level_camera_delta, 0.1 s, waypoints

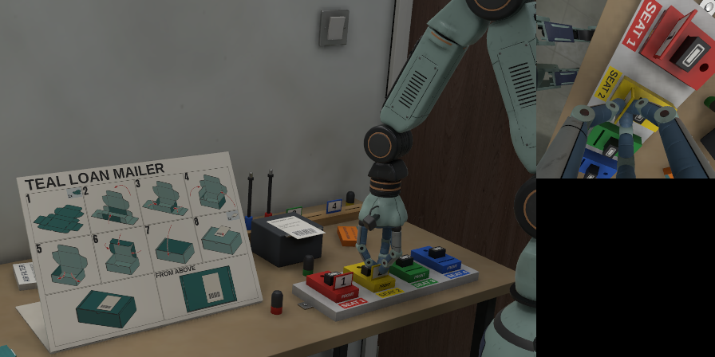R 255 637 1488, 2 100 -4, -58 4 82, 0, tips 0 -9 147, 6 4 146, -6 4 146. Base. Camera 702, 2 30 95, 100 -5 0

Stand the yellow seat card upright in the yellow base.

R500502500500501501508t499517490i485485488m514486488 B500500500
